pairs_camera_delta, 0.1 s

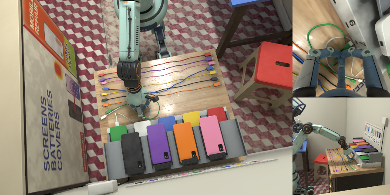R -23 61 1062, 16 65 74, -82 51 -27, 1, tips 0 -9 132, 7 3 130, -6 5 133. Base. Camera 1054, -7 -28 -96

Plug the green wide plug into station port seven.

position x=-6 y=+8 z=+5 rotation rx=+0.2 ry=+1.7 rz=+5.4 grip=-1 thumb thumb_x=+0 thumb_y=+4 thumb_z=-3 index index_x=-3 index_y=-1 index_z=-2 middle middle_x=+7 middle_y=-5 middle_z=-6 | base forward=+0 left=+0 turn_left=+0.0
